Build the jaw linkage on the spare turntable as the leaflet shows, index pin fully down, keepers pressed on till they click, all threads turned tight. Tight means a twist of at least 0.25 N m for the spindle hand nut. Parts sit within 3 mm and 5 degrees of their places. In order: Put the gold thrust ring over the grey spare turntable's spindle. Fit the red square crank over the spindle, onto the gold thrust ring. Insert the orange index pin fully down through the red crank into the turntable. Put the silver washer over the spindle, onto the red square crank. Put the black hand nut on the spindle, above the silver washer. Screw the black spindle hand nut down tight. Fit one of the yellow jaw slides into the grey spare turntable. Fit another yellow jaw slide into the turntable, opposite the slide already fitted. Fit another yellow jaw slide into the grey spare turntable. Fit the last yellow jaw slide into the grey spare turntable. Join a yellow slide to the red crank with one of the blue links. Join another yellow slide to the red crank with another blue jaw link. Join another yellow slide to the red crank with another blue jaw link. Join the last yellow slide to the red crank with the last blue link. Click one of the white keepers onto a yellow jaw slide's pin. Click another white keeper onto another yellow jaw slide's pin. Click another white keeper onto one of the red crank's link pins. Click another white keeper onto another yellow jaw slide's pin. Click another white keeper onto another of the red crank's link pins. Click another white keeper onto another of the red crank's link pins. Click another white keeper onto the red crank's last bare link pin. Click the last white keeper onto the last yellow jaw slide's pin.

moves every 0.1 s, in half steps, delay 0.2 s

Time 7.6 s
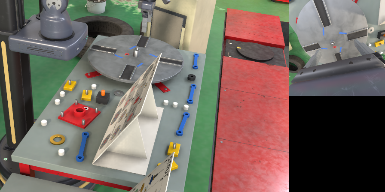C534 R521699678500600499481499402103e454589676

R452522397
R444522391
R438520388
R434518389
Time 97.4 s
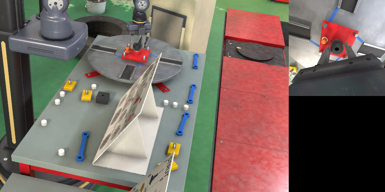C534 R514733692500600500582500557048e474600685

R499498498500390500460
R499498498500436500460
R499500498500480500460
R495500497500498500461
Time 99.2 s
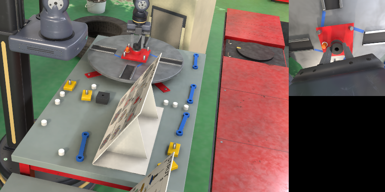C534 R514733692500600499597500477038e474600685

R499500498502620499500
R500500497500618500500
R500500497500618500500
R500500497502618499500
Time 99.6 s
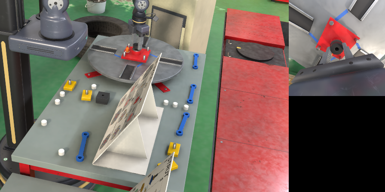C534 R513733692500600499543499410038e474600685

R500500497502620499500
R500500497502618499500
R502500496502620499500
R501500494502618499500
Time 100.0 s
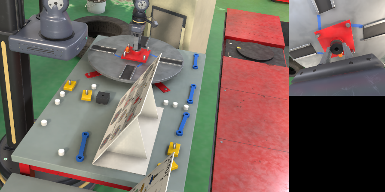C534 R513733692500600499457499409038e474600686

R501500494502620499500
R501500494500618500500
R501500494500620500500
R499500493500620500500
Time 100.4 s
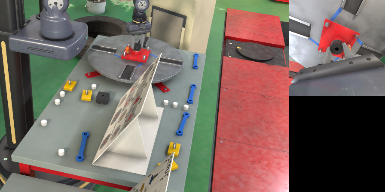C534 R514733693500600500403500475038e474601686

R498500494500620500500
R498500494500620500500
R498500494500618500500
R498500494500608500500
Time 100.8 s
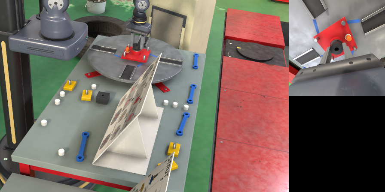C534 R514733693500600500420500560038e474601685

R498500494500568500500
R496500495500526500500
hold
hold
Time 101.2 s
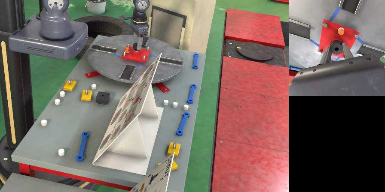C534 R514733692500600499461501592038e474601686

R499498498500500500500
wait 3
R499498498500500500510
hold
hold
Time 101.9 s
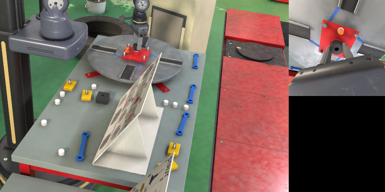C534 R514733692500600499462501592040e474601686

hold
R499500498500496500500
R497500497500458500500
R496500495500412500500
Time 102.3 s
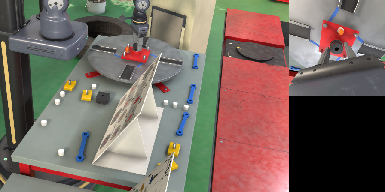C534 R514733692500600499461501592048e474601686

R496498495500388500500
R497498497500384500500
R499500498500382500500
R499500498500380500500
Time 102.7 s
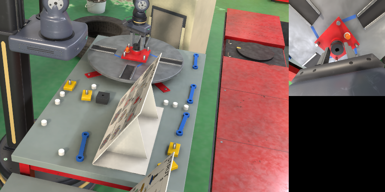C534 R514733692500600499409500541048e474601685

R499498498500380500500
R499498498500380500500
R497500500500382500500
R499500498500382500500
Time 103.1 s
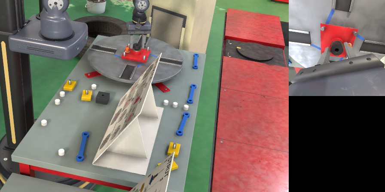C534 R514733692500600499411500454048e474600685

R499498498500380500500
R499498498500382500500
R497500500500380500500
R499500498500380500500
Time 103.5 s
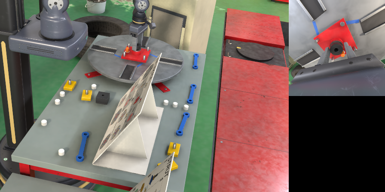C534 R514733692500600500478500402048e474600685

R499498498500382500500
R499498498499382498500
R499498498499384498500
R499500498500380500500
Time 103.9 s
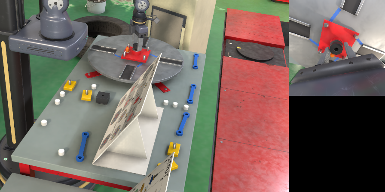C534 R514733692500600500562500421048e474601685

R500500500500382500500
R499500498500382500500
R497498500499380498500
R499498498499382498500
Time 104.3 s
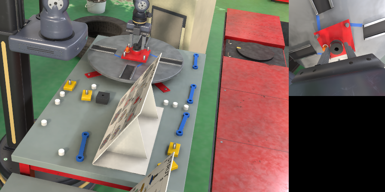C534 R514733692500600500600500499048e474601685

R499498498500384500500
R499500498500384500500
R499500498500380500500
R497498500500384500460
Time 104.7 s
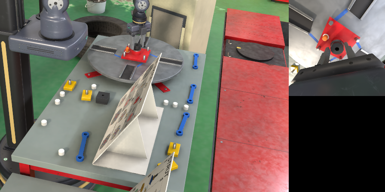C534 R514733692500600500564500577048e474601685

R499498498500422500460
R499498498500468500460
R496500495500494500490
R496500495500502500490
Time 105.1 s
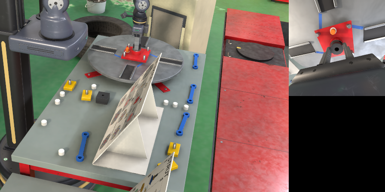C534 R514733692500600500512500599039e474601685

R496500495500502500490
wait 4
R496500495500546500500
R496500495500590500500
R496500495500608500500
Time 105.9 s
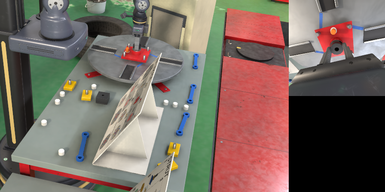C534 R514733692500600500515500599039e474601685

R496500495500610500500
R497500497500610500500
R497498497500608500500
R497498497500608500500
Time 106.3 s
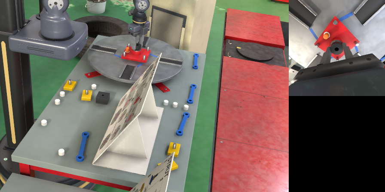C534 R514733692500600500580500560039e474601685

R497498497500608500500
R497498497500610500500
R497498497500606500500
R499498498500606500500
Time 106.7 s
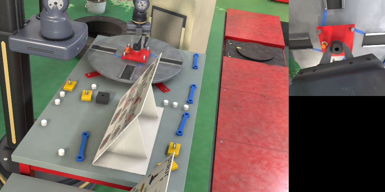C534 R514733692500600499599500484039e474601685

R500498497502608499500
R500498497502608499500
R500498497500608500500
R500498497500606500500
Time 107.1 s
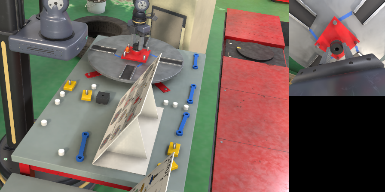C534 R513733692500600499549499413039e474601685

R500498497502604499500
R500498497502584499500
R501498494502564499500
R501498494502554499500
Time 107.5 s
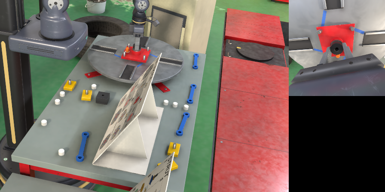C534 R513733692500600499485499401039e474601686

R501498494502550499500
R501498494500552500500
R501498494500552500500
R501498494500552500500
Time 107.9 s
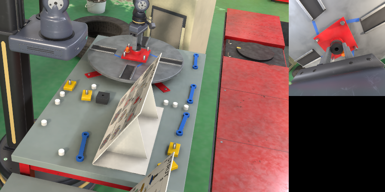C534 R513733692500600500443499418039e474601686

R501498494500552500500
R501498494499552498500
R501498494499552498500
R499498493499550498500
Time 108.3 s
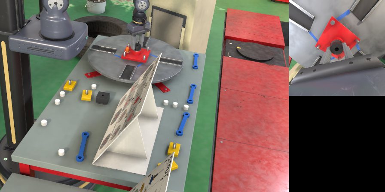C534 R514733693500600500419500441039e474601685

R499496493499550498500
R499496493499540498500
R499498498500486500500
hold
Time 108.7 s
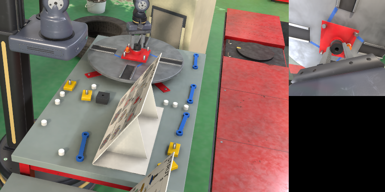C534 R514733693500600500404500473039e474601685

hold
hold
hold
R497500500500504500500
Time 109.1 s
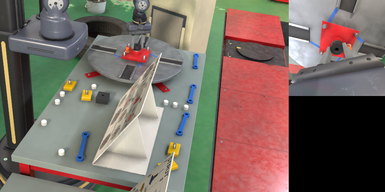C534 R514733692500600500406500465038e474601685

R497500500500508500500
R497500500500510500500
hold
hold
R497500500500504500510
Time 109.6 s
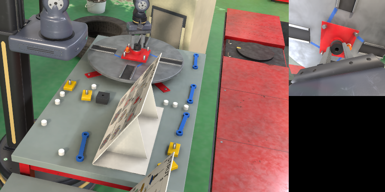C534 R514733692500600500406500467038e474601686

hold
hold
R499498498
hold
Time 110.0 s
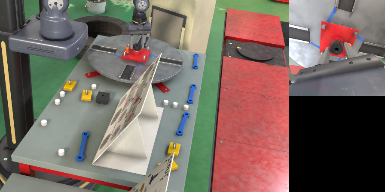C534 R514733693500600500405499468048e474601686

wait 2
R499488498
R496476498500500500482
R488470492
R478472482
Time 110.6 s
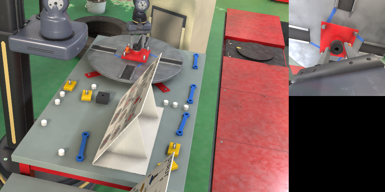C534 R514732692500600500405500469048e473599685

R450484458501502502500
R435498437
R427506418500504500500
R425506406499506498500
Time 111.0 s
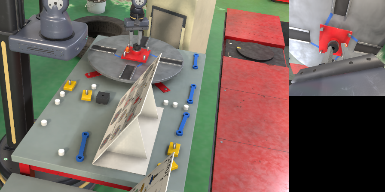C534 R505728685500600501405500470030e466595680

R429506401499506498500
R432504395498506501500
R437504392498506501500
R439506392498506501500
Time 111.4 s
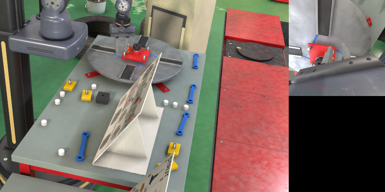C534 R491729667500600501404501473030e461592668

R441510391498506501500
R441516391498506501500
R442522392497506500500
R443526394497506500500
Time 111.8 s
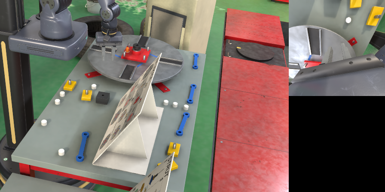C534 R478731644500600501403500478030e456592653

R447530404
R453532414498502501500
R465528436498502501500
R473522452
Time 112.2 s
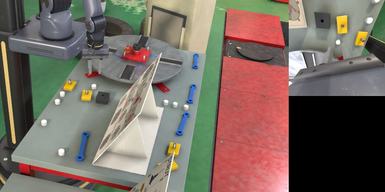C534 R466737623501600501402501481030e452598636

R483516467
R492510481
R496504493
hold
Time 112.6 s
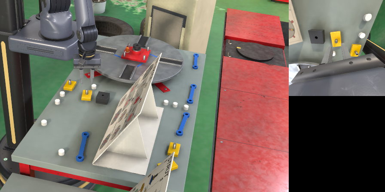C534 R461741614500600501402500482030e451601629

hold
hold
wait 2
R501500502
hold
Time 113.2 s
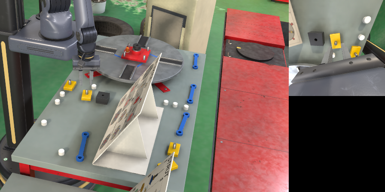C534 R461741613500600500402500482030e451601629

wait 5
R501514502
R504532502
R504544502
R501546502
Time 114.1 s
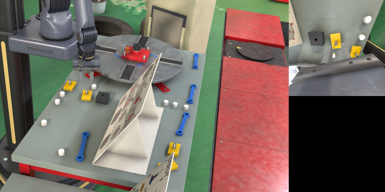C534 R462744613500600500402500482030e453604627

R500538500
R500524500
hold
hold
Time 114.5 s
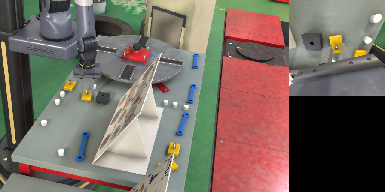C534 R462752613500600501402500482030e457611621

R500500500
R500500500500500500470
hold
hold
hold
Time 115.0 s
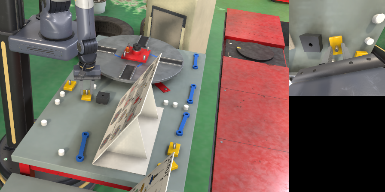C534 R462753613500600500402500482030e458611620

hold
hold
R498500501
hold
hold
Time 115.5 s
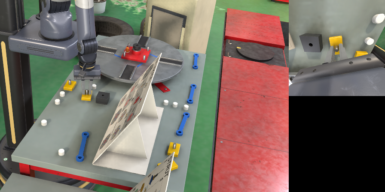C534 R462753613500600500402500482012e458611620

hold
R498492501
R498478501
R500462500
R500452500
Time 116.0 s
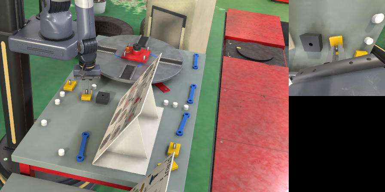C534 R462751613500600500402500482011e457609622

R500454500
R500466500
R500480500
hold
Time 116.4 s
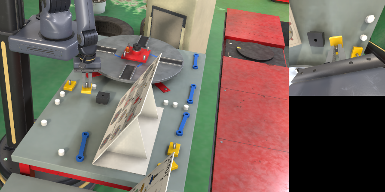C534 R462743613500600500402500482011e452602628

hold
hold
R510490510
R523480522499502498500
R544470541499506498500
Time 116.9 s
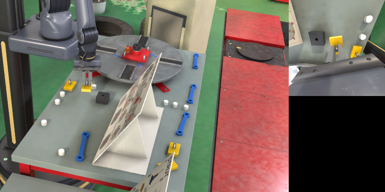C534 R462742614500600501402500482011e452601630

R567466559500508500500
R585468575500512500500
R593476581502516499500
R596484585503516497500
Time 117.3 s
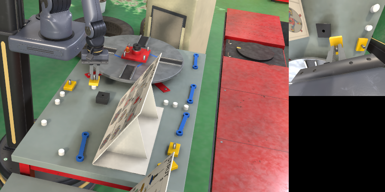C534 R474736624500600499401500486011e457597643

R596488585503516497500
R589490580502514499500
R577492569502512499500
R556504549
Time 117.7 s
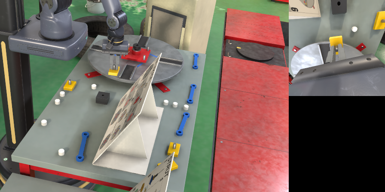C534 R494733641500600500400500498011e466597656

R535518530
R516522513
R505516503
R500506500
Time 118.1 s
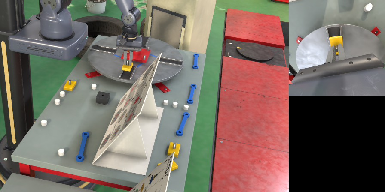C534 R505735651501600500400501502011e472600660

hold
hold
R499498498
hold
hold
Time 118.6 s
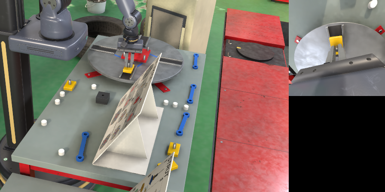C534 R505737651501600500400501502011e473601660

hold
R497498500500502500500
R497502500
R497504500
R498504501
R498502501
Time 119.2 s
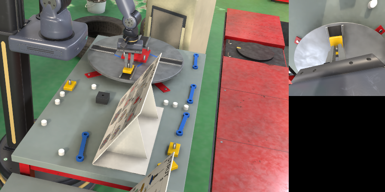C534 R505738651501600500400501503011e474601660

R497502500
R497504500
R497508500
R500508500
